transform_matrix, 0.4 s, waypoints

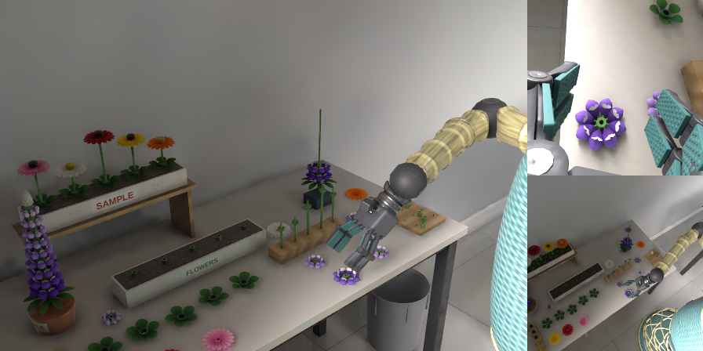R 456 261 72, 12 69 -71, 99 -17 0, 79. Camera -432 1015 863, 77 -46 -45, -52 -85 -2
matrix: 0.120 0.986 0.117 0.456 0.699 -0.167 0.695 0.261 0.705 -0.001 -0.710 0.072; gripper: 0.079

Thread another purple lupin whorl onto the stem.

matrix: 0.143 0.980 0.138 0.453 0.694 -0.199 0.692 0.263 0.705 -0.003 -0.709 0.029
